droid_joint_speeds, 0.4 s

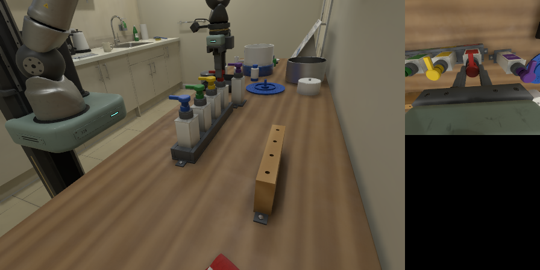R joints -35 30 -5 95 3 55 31, 502 283 159, 1 1 -100, 3 100 1, 28. Torso joints 492. Base. Camera 730 -422 330, -35 80 -49, 93 37 -7

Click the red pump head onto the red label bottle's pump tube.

[0.00, -0.01, 0.00, 0.00, 0.00, 0.01, 0.00, 1.00, 0.001, 0.000, 0.000, 0.000]
